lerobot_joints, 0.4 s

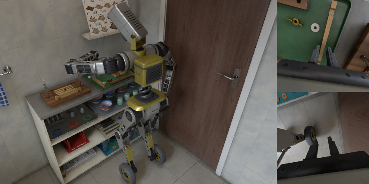R joints 16 45 -112 70 0 -23 106, 81 -330 466, 0 0 -100, 0 -100 0, 30. L joints 76 35 -87 98 78 -87 -115, 447 131 875, 0 0 -100, -3 100 0, 22. Torso joints 411. Base. Camera -987 820 1743, 65 -52 -55, -62 -78 0
{"right_j1.pos": 16.3, "right_j2.pos": 45.0, "right_j3.pos": -112.3, "right_j4.pos": 70.1, "right_j5.pos": -0.1, "right_j6.pos": -22.9, "right_j7.pos": 105.7, "right_grip.pos": 27, "left_j1.pos": 76.3, "left_j2.pos": 35.2, "left_j3.pos": -87.0, "left_j4.pos": 97.9, "left_j5.pos": 78.2, "left_j6.pos": -86.7, "left_j7.pos": -115.4, "left_grip.pos": 20, "t1.pos": 410.6, "forward.pos": 0.0, "left.pos": 0.0, "turn_left.pos": 0.0}

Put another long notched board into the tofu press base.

{"right_j1.pos": 16.3, "right_j2.pos": 45.0, "right_j3.pos": -112.3, "right_j4.pos": 70.1, "right_j5.pos": -0.2, "right_j6.pos": -22.9, "right_j7.pos": 105.7, "right_grip.pos": 27, "left_j1.pos": 75.2, "left_j2.pos": 35.0, "left_j3.pos": -87.5, "left_j4.pos": 96.9, "left_j5.pos": 77.1, "left_j6.pos": -85.4, "left_j7.pos": -115.9, "left_grip.pos": 20, "t1.pos": 410.6, "forward.pos": 0.0, "left.pos": 0.1, "turn_left.pos": 0.0}
